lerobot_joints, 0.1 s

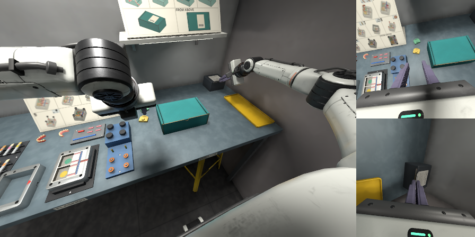R joints 88 57 -98 49 95 -32 -93, 723 -579 894, 76 -11 -64, 64 -3 77, 3. L joints 110 14 -93 111 71 -87 93, 488 -14 984, 61 -5 -79, -8 -100 0, 44. Torso joints 281. Base. Head -22 44. Camera 146 -31 1254, 67 -27 -69, -38 -93 0
{"right_j1.pos": 88.4, "right_j2.pos": 57.1, "right_j3.pos": -97.9, "right_j4.pos": 49.4, "right_j5.pos": 95.2, "right_j6.pos": -32.1, "right_j7.pos": -92.9, "right_grip.pos": 2, "left_j1.pos": 109.7, "left_j2.pos": 14.3, "left_j3.pos": -93.1, "left_j4.pos": 110.7, "left_j5.pos": 70.6, "left_j6.pos": -86.6, "left_j7.pos": 93.4, "left_grip.pos": 34, "t1.pos": 280.7, "forward.pos": 0.0, "left.pos": 0.0, "turn_left.pos": 0.0, "pan.pos": -22.3, "tilt.pos": 43.9}

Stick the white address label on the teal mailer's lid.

{"right_j1.pos": 88.2, "right_j2.pos": 56.8, "right_j3.pos": -97.8, "right_j4.pos": 48.8, "right_j5.pos": 95.5, "right_j6.pos": -32.5, "right_j7.pos": -93.4, "right_grip.pos": 0, "left_j1.pos": 109.7, "left_j2.pos": 14.2, "left_j3.pos": -93.1, "left_j4.pos": 110.5, "left_j5.pos": 70.6, "left_j6.pos": -86.6, "left_j7.pos": 93.3, "left_grip.pos": 34, "t1.pos": 280.6, "forward.pos": 0.1, "left.pos": 0.0, "turn_left.pos": 0.0, "pan.pos": -22.3, "tilt.pos": 43.9}
